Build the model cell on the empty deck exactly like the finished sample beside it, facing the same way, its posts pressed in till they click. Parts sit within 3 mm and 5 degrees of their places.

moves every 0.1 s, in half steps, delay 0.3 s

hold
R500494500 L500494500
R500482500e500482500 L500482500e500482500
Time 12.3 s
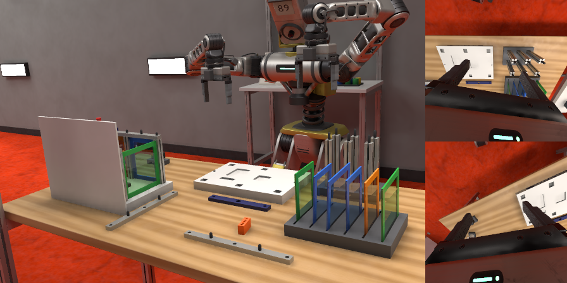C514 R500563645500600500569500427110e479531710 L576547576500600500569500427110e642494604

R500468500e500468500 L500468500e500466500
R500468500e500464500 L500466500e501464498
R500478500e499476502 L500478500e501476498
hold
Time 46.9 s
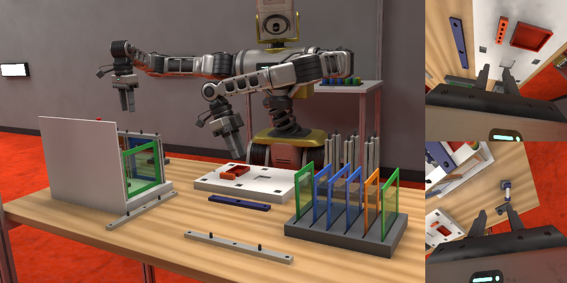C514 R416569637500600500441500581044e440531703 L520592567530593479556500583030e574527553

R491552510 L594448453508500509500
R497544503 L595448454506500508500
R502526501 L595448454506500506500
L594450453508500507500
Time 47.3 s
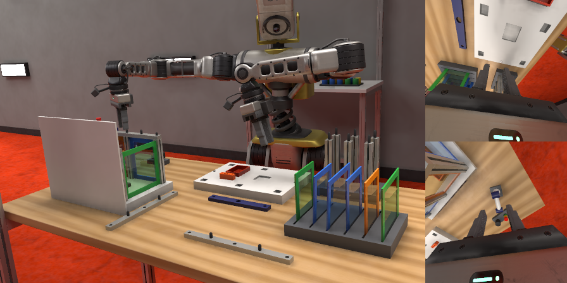C514 R411584642500600500454500589044e442533707 L541580557522596485556501583030e602522547

R500500500 L594450453508500509500
L594448453506500508500e607494533
L594448453506500508500
L592448452506500508500
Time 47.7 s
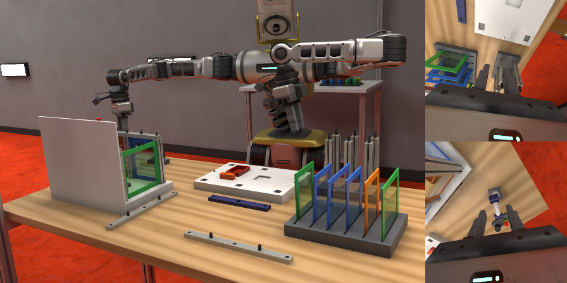C514 R411588642500600500454500589044e442534707 L562569547515598490556500583030e629521550

L594450453508500509500
L591448454508500509500
L586452457506500506500
L576458462504500506500
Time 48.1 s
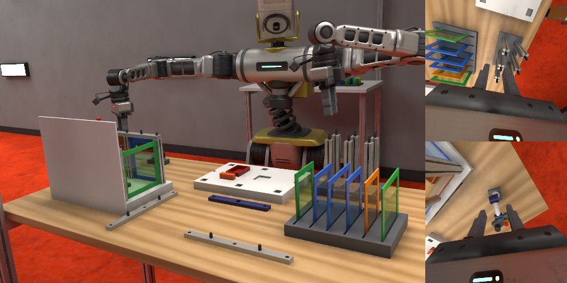C514 R411588642500600500454500589044e442533707 L583557537507600494556500583030e648521559

L558468471503500505500
L540478480503500503500
L520488490
hold
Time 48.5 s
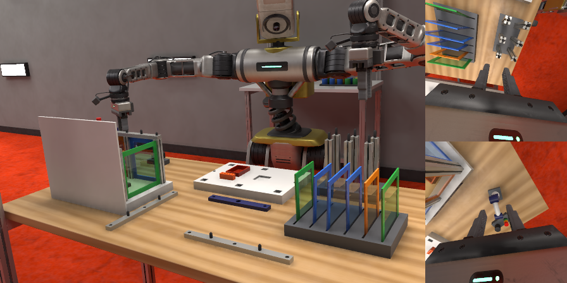C514 R411588642500600500454500589044e442533707 L601547528501600499556500583030e656523565

hold
hold
hold
R501516498500498500500
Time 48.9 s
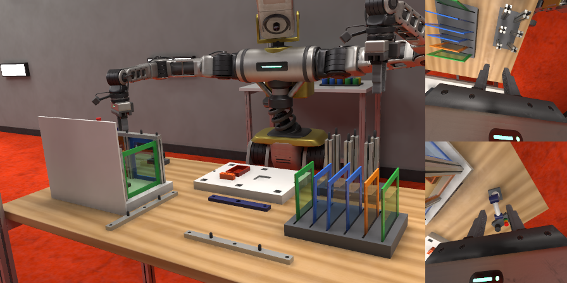C514 R411588642500600500454500589044e442533707 L605545527500600500556500583030e656523566

R501532498500494500500
R499544497500492500500
R499550497
R501552498
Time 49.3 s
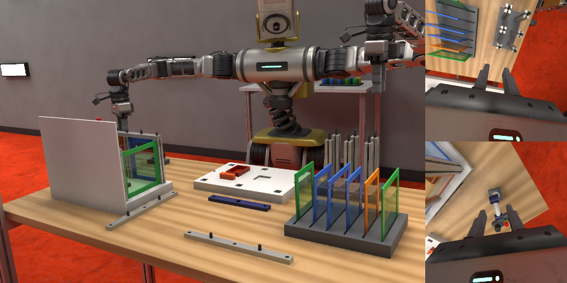C514 R411591642500600500453500588044e442533707 L605545527500600500556500583030e656523566

R500552500
R499552502
R500550500
R501544498
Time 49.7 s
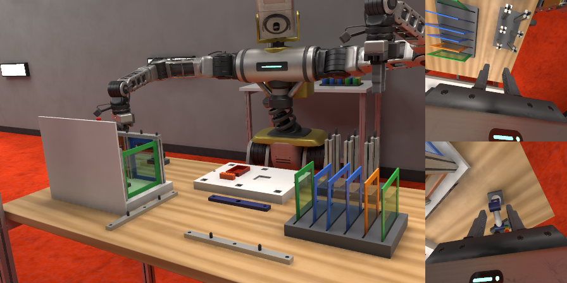C514 R411602641500600501450500587044e441533705 L605545527500600500556500583030e656523566

R500536500
R499520502
R500506500
hold
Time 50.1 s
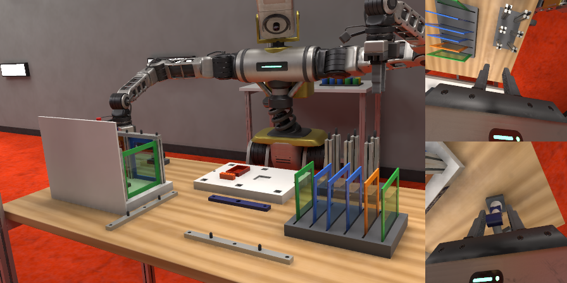C514 R411612642500600501450500587044e440534703 L605545527500600500556500583030e656523566

R500500500500498500460
R500500500500498500460
R500500500500500500468
hold
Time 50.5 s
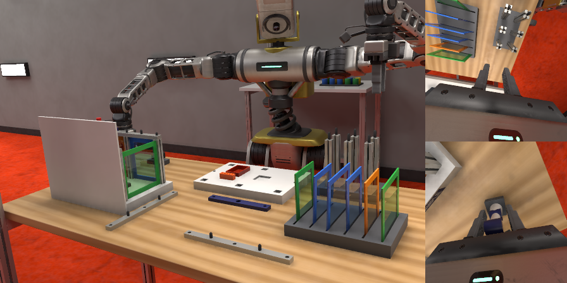C514 R411614642500600500450500587044e440534702 L605545527500600500556500583030e656523566

hold
hold
R503482499
R508462494500496500500
R527458484500486500500
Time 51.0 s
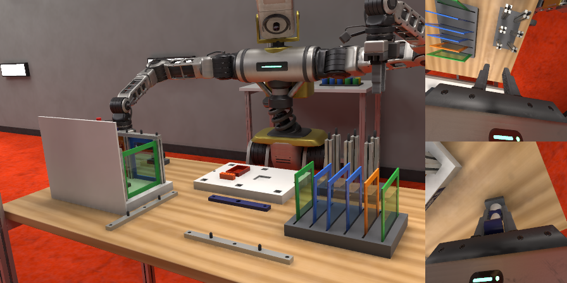C514 R410614642500600500450500586025e440534702 L605545527500600500556500583030e656523566

R549466472500476500500
R571476458500466500500
R587486447500458500500
R597490442501454498500
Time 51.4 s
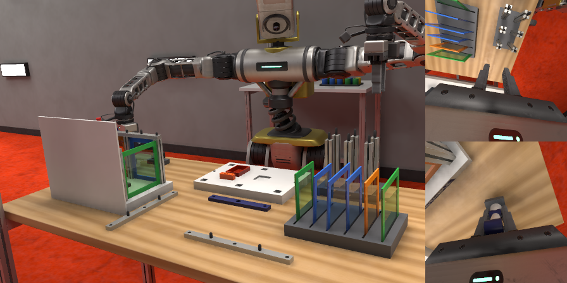C514 R417606638500600500441500581025e441534704 L605545527500600500556500583030e656523566

R602490441501452498500e482494452
R602490439500450500500e482490441 Le501496503
R602490439498450499500e483492429
R602488441501452498500e485494419
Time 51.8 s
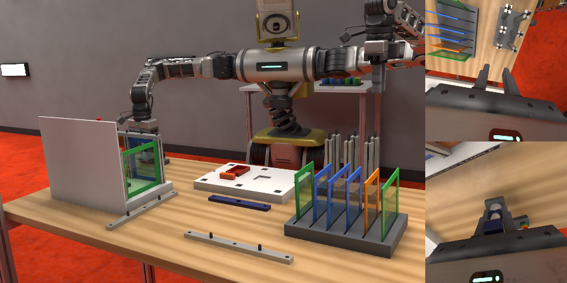C514 R437603626500600501417499556025e438533696 L605545527500600500556500583030e656522566

R602488441501452498500e488492408
R602490439500452500500e496490398
R602490439498450499500e504494394
R602488441501450498500e514492389
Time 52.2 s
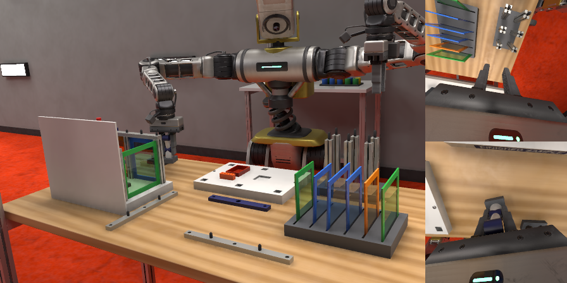C514 R460601613500600501402499521025e435531678 L605545527500600500556500583030e656522566

R602490441501452498500e523492385
R600490439498452499500e536494385
R602490439498452499500e545496389
R602490439498450499500e557496392
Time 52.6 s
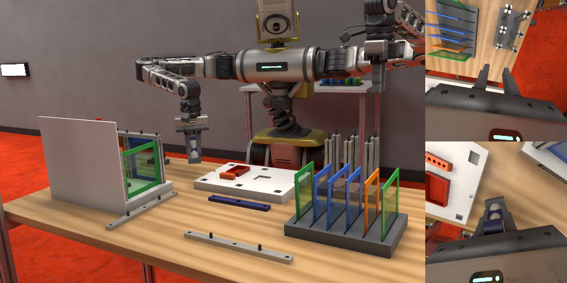C514 R483599600499600501401500483025e438529653 L605545527500600500556500583030e656522566

R602492441499450497500
R600492440501452498500
R600492440500452500500
R592498446498456499500
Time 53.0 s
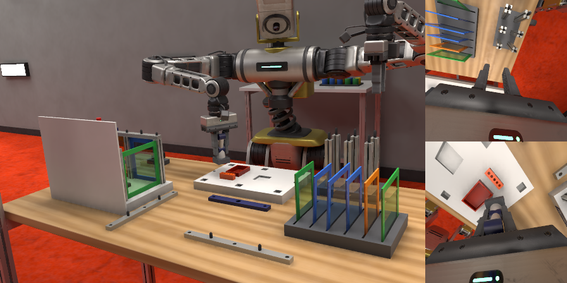C514 R506597586500600500415500447025e450529629 L605545527500600500556500583030e656523566

R578504454498462499500
R558516466498472499500
R537530477498482499500
R517540487500490500500
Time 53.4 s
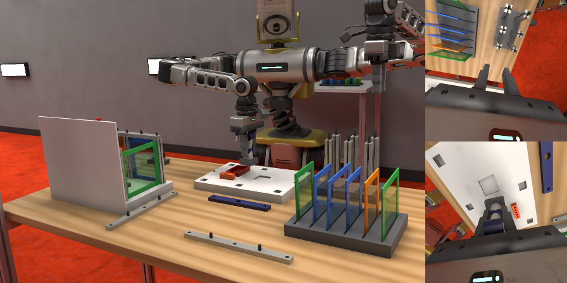C514 R526596575499600501437500422025e467530613 L605545527500600500556500583030e656522566

R506540496
R500524500
hold
hold
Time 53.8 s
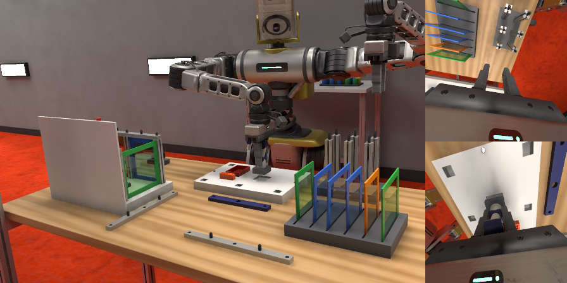C514 R532604571499600501445500417025e473535609 L605545527500600500556500583030e656522566

hold
R500500500
R501504498
R501508498
R500510500
R500512500
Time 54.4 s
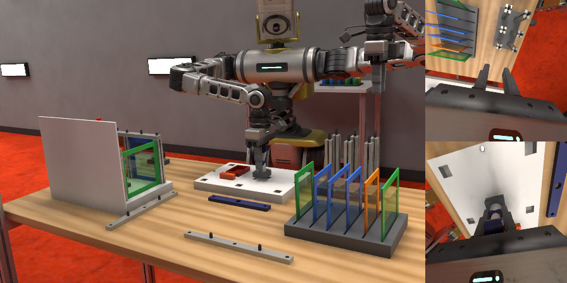C514 R532605572499600500445500417025e473535609 L605545527500600500556500583030e656522566

R500512500
R500510500
R500510500
R500508500
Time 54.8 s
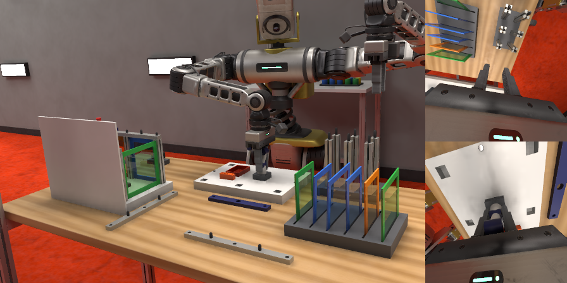C514 R532608571499600500445500417025e473537609 L605545527500600500556500583030e656522566

R500500500
hold
hold
hold
